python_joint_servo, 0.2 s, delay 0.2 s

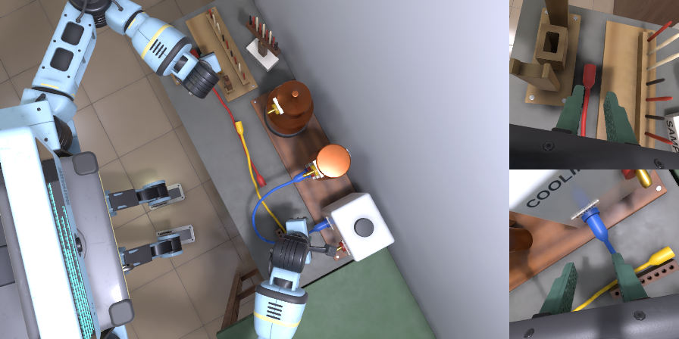R joints 104 34 -88 97 -112 74 73, 579 -132 942, 34 10 -93, -11 -98 -14, 44. L joints 101 65 -97 118 -120 107 152, 405 433 909, -3 57 -82, 99 13 5, 26. Torso joints 449. Camera 469 7 2004, 1 6 -100, 97 -26 0
right.servo_j([1.815, 0.588, -1.542, 1.685, -1.960, 1.296, 1.273])
right.gripper.move(0.044)
left.servo_j([1.766, 1.133, -1.697, 2.058, -2.103, 1.868, 2.654])
left.gripper.move(0.026)
torso.move(0.449)

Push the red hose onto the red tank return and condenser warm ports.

left.servo_j([1.700, 1.133, -1.707, 1.976, -2.111, 1.817, 2.698])
